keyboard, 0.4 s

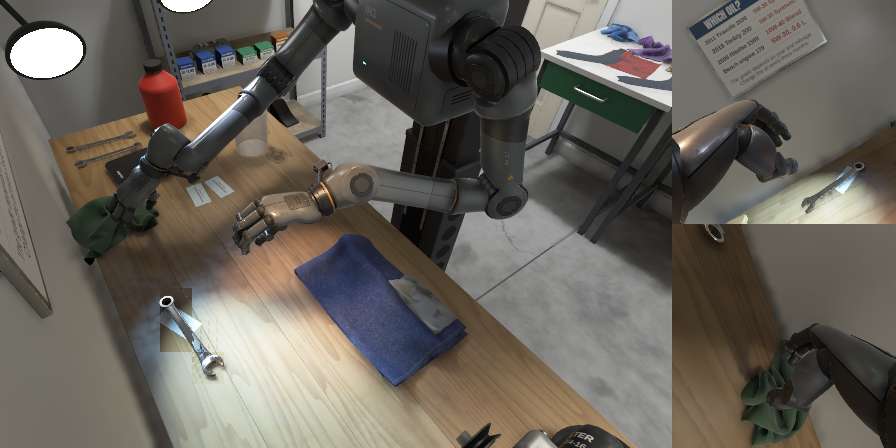R -481 760 765, -34 91 23, -55 1 -84, 52, tips 17 13 123, 27 81 124, 6 81 124, -16 81 121. L -140 581 528, -60 78 -19, 66 62 42, 30, tips 17 -24 124, 26 -70 125, 6 -70 124, -15 -70 121. Base. Camera 829, 2 71 70, 100 -3 0

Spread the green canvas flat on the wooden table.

R> d1 f29 s1 k2 j2 x1
